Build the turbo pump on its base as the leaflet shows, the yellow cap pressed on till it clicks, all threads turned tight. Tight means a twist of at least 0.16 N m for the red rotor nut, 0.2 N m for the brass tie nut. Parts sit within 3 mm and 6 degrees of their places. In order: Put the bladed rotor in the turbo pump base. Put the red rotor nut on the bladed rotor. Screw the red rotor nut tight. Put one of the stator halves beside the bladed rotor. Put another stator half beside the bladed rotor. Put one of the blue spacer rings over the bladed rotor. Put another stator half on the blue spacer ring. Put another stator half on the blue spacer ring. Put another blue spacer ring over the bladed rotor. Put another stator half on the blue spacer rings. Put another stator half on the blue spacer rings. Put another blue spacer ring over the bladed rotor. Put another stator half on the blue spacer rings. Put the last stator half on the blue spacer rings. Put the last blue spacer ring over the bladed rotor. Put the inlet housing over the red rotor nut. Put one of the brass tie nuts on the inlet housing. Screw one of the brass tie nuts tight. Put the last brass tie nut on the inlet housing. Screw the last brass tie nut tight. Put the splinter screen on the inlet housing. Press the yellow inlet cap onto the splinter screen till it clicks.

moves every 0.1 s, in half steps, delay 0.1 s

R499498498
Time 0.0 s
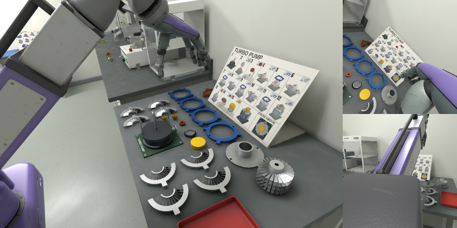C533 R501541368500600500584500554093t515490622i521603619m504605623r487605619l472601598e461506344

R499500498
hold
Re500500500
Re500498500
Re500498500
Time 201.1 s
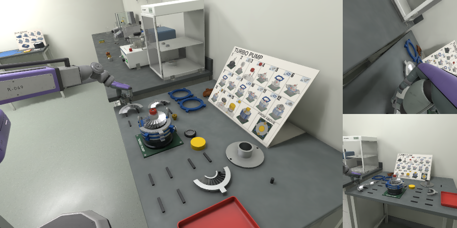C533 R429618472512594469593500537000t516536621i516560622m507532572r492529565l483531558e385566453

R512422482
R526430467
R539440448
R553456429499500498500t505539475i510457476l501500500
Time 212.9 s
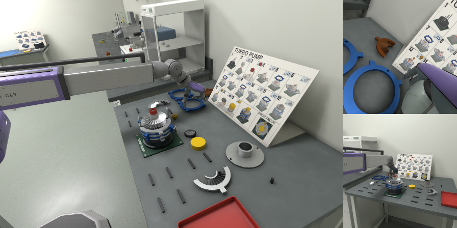C533 R518619456496600499595504531064t515490622i515603619m507536587r492531578l482532570e472564433

Rt500499500i501502499m500501501
Rt500492498i502510495m499509511r499502504l500501502
Rt500483494i503518490m497538527r496522527l498508516
Rt500477487i504521486m497573523r493559537l491538532
Rt499481486i504517485m499577506r496590518l486572519
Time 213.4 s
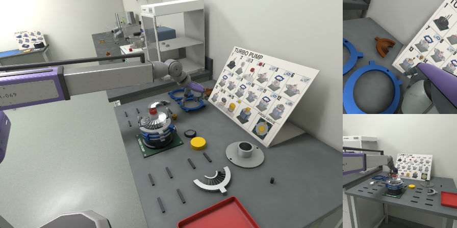C533 R518619456496600499595504531083t515482620i517613615m505548600r491535587l482534575e472565433

Ri503510490m501554493r497579494l488579492
Rt500496494i502505493m501529488r502546483l494555476
Rt501499497i501502497m500513493r502517489l499524480
Rl501508490
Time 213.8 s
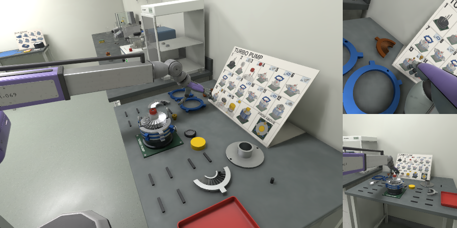C533 R518619456496600499595504531093t514463606i521630599m504628605r486630601l467620583e472565433

R499500498t500502501i500494505m500496504r501497504l504495506
R500504500t500506504i500491508m500491508r500492508l504491511
R500512500t500508507i500488510m500488510r500489510l503490511
R497520500t500510508i500490508m500490508r500493505l501497503
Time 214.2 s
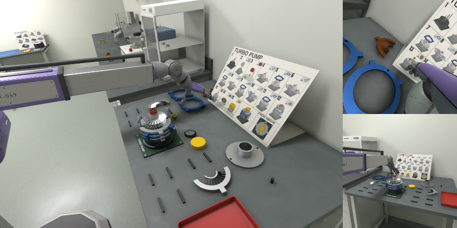C533 R518619456496600499595504531093t515465607i521626603m504627607r488629603l470618585e472565433

R497528500t500512508i500490508m500491507r500494505l501497503
R499534498t500511506i500490507m500490507r500493505l500495504
R499530498t500510505i500490507r500490507l500491507
Ri500495503m500495503r500493504l500495504
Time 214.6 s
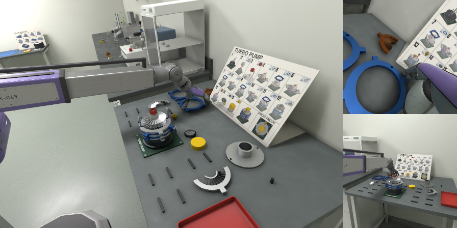C533 R518626456496600499595504531093t515480617i521611615m504612619r487618612l472610592e472570434

Rt500504501i500497502m500496502r500494504l500495504
Rt500502501m500499500r500495503
Rt500505503r500493504l500495503
Rt500508502r500493502l500495503
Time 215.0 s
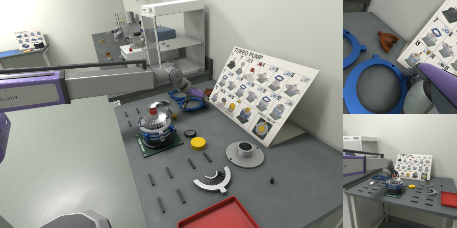C533 R518627456497600499595503531093t515486620i521608617m504611620r488609618l471604597e472572434

Rt500509501r500493501
Rt501515502i500488504m500494501r500497500
Rt501532502i499478506m500488503
Rt503547498i499469506m500483503
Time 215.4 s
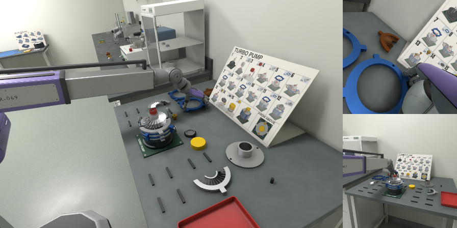C533 R518627456497600499595503531093t515491621i522608617m504611619r488602619l471600599e472572434

R499500498
Rt503547497i498470505r500499500
hold
Ri497469506
hold
R500498497
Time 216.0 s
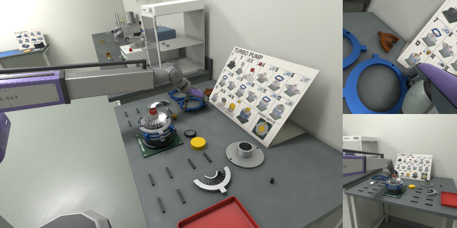C533 R518627456496600499595504531093t514494623i523607618m503608620r488602619l471600599e472571434

R501474494
R502448489m503486502
R508422470
R514410451
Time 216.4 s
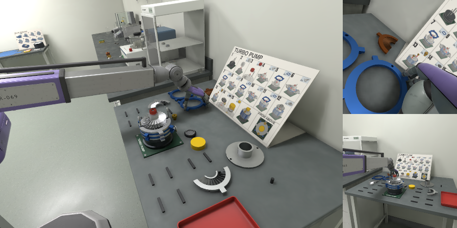C533 R518623456496600499595504531093t514493623i522606618m502607621r488602619l471600599e472568433

R519410433
R519414423503500500500
R506418418
R491422414
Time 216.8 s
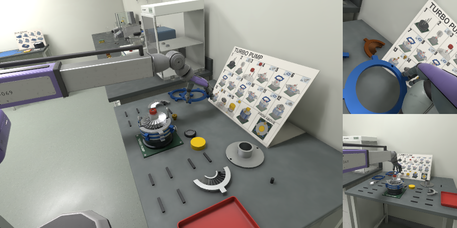C533 R522606444496600500595504531093t514493623i523606618m503607621r488602619l471600599e475553423

R469428414
R451436417503500500500
R434444419t504546496i496469505m503486502
R424450424
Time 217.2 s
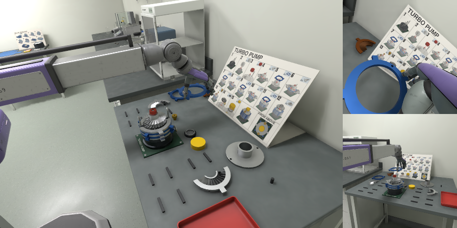C533 R517592428496600501595503531093t514493623i523606618m503607621r488602619l471600599e469542408

R419456427501500502500
R418458428
R417458427
R414460426501500502500
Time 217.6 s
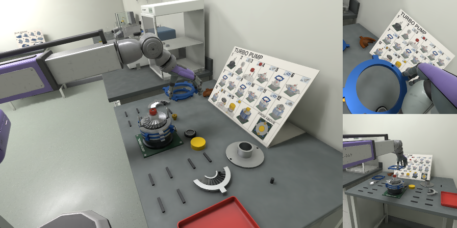C533 R502583413496600502595503531093t515493623i522607618m503608621r488602619l471600599e454534394

R414468426502500503500
R415480428t503545496i496467505m504485502
R424514434502500503500
R437548444
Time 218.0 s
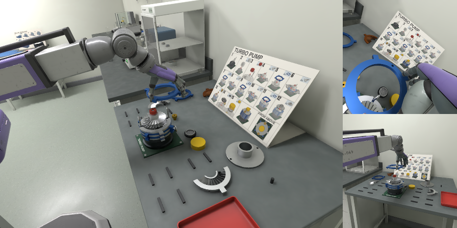C533 R486577399496600503595503531093t515493623i522607618m503608621r488602619l471600599e438530381

R460564464
R481560484501500502500
R495538496
hold
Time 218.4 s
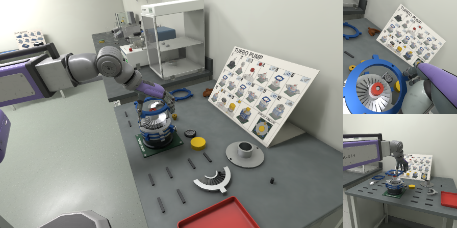C533 R477588391495600504595503531093t516493623i522607618m503608621r488602619l471600599e429538374

Rt502545496i495467505m505485502
hold
R499498498
hold
R497500500497500500500
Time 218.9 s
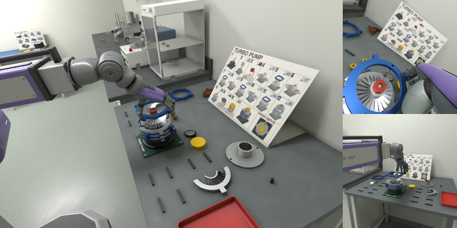C533 R477590391495600504595504531093t515493623i522607618m503608621r488602619l471600599e429540374

R497504500
R497508500497500500500t501544496m506485502
R497510500
R497510500
